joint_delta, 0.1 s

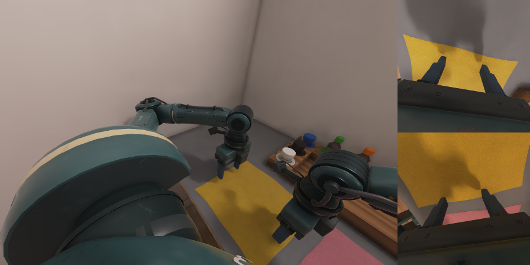R joints 106 3 -106 103 -77 73 7, 337 60 37, 0 -1 -100, 100 -1 0, 70. L joints 65 69 -64 130 86 -99 -31, 339 268 38, -2 0 -100, 100 0 -2, 70. Torso joints 278. Base. Camera 78 73 422, 45 68 -58, 83 -56 0

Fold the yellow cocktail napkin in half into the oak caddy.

R483495483499479483506500 L477501487498471523496500
